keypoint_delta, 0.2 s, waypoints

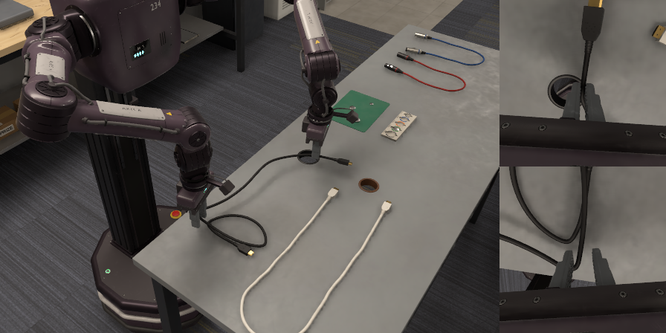R -125 914 834, 0 100 0, -37 0 -93, 25. L 194 915 1087, 1 100 0, -32 0 -95, 6. Base. Camera 956, 0 66 75, 100 0 0

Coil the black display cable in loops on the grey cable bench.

R526465522526501481472500518 L500500500502500507498500495 B501500500
